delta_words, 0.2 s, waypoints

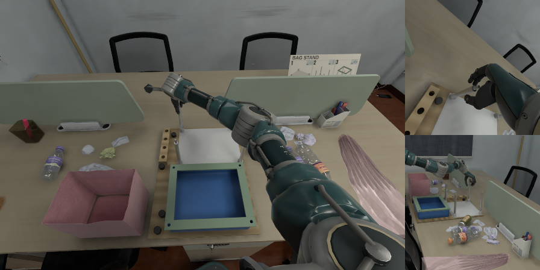R -114 543 640, 0 100 2, 3 -2 100, 31, tips 15 23 124, 24 69 125, 7 70 125, -10 40 64, -22 39 58. Base. Head -24 49. Camera 1469, 0 76 65, 100 0 0

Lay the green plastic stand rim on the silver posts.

R right 0 open 1t500499500i499500500m500501500r500500502l501500501
